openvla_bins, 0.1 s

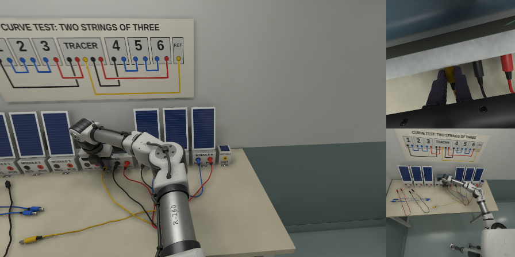R -386 164 747, -3 71 71, 100 -2 7, 14. Base. Head 0 30. Camera 562, 0 -87 -50

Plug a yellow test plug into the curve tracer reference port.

128 128 128 128 128 128 67 128 128 128 128 128
